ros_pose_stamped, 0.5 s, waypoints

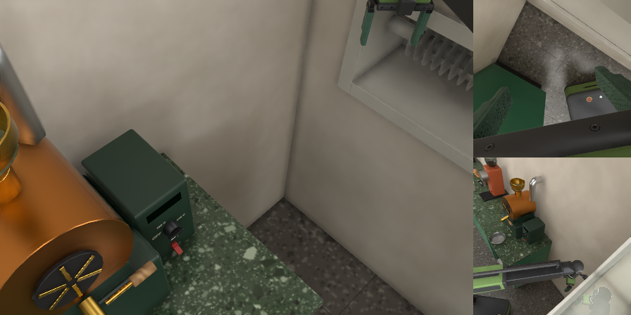R 783 240 1215, 0 0 -100, 0 -100 0, 110. Camera -141 583 1960, 60 2 -80, 2 -100 0
pose: {position: {x: 0.7828, y: 0.2396, z: 1.2153}, orientation: {x: 1.000, y: 0.000, z: 0.000, w: 0.000}}
gripper: {position: 0.1100}

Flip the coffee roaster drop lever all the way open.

pose: {position: {x: 0.7649, y: 0.2666, z: 1.2161}, orientation: {x: 0.999, y: 0.037, z: 0.027, w: 0.014}}
gripper: {position: 0.0950}
